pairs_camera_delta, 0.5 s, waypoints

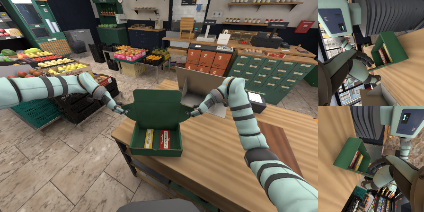R 157 24 527, -58 21 79, -58 57 -58, 37, tips 13 15 104, 18 64 105, 3 65 105. L -174 12 537, 60 25 76, -51 -60 61, 37, tips 13 -14 104, 18 -64 105, 4 -64 105. Base. Camera 1417, 1 -74 -67

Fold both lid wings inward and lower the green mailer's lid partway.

R: position x=+0 y=+0 z=+0 grip=-14 thumb thumb_x=+0 thumb_y=+6 thumb_z=+0 index index_x=+0 index_y=-8 index_z=+0 middle middle_x=+0 middle_y=-8 middle_z=+0 | L: grip=-17 thumb thumb_x=+0 thumb_y=-8 thumb_z=+0 index index_x=+0 index_y=+9 index_z=+0 middle middle_x=+0 middle_y=+9 middle_z=+0 | base forward=+0 left=+0 turn_left=+0.0
